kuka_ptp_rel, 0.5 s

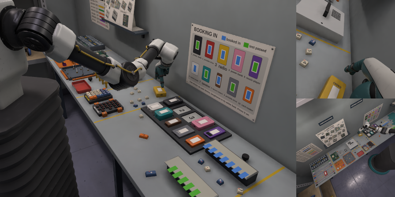R joints 36 35 63 50 -72 -38, 566 -473 79, 0 0 -100, 93 36 0, 96, tips 15 -9 124, 23 102 126, 6 104 125, -10 40 66, -22 39 59. Torso joints 376. Base. Camera -613 -610 634, 86 15 -49, 17 -98 1

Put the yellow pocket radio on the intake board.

PTP_REL {A1 1.47, A2 -2.46, A3 -9.44, A4 -0.05, A5 5.58, A6 -6.61}
